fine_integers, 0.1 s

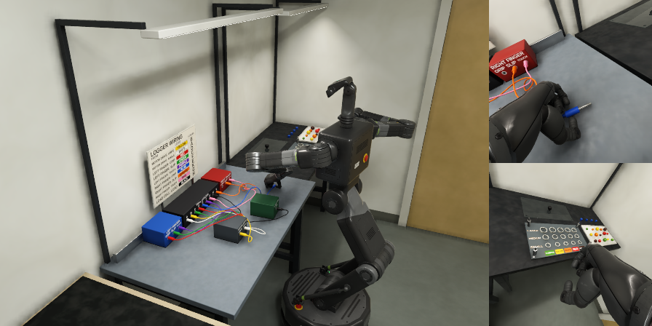R 264 -533 1018, 8 15 -99, 87 -49 0, 17, tips 17 24 106, 17 69 108, 6 43 74, -10 40 66, -22 39 60. L 422 -41 822, 4 -31 -95, -99 -15 0, 16, tips 17 -25 107, 17 -69 108, 6 -43 74, -10 -40 66, -22 -39 60. Base. Camera -695 1676 1947, 56 -71 -43, -79 -61 -1
26378,-53278,101829,-26331,-15313,-2260,1691,1679,2445,10603,1688,6941,10798,640,4331,7418,-971,4010,6622,-2169,3897,5958,42237,-4101,82221,22071,-19027,3439,1633,1722,-2497,10668,1718,-6910,10820,630,-4349,7420,-956,-4006,6619,-2161,-3923,5959,0,0,0

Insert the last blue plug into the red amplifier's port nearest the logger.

26387,-53266,101844,-26332,-15313,-2251,1707,1674,2440,10602,1663,6933,10799,641,4361,7339,-973,4012,6595,-2155,3890,5955,42321,-4098,81575,22072,-19033,3473,1187,1722,-2697,10668,1718,-6710,10820,530,-4349,7420,-1007,-4009,6598,-2142,-3921,5993,-12,-5,-6
